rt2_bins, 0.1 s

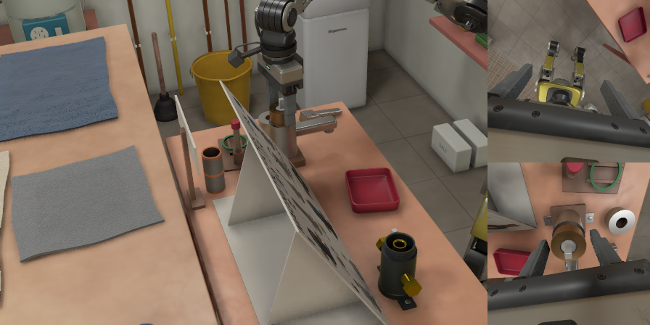R 411 -444 121, 0 0 -100, -39 -92 0, 66. L 278 17 364, 0 0 -100, 0 -100 0, 110. Base. Camera 1273 350 855, -55 -59 -59, -69 72 -8

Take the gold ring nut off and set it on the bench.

0 128 128 128 128 128 87 103 128 128 128 128 128 128 0 128 128 128
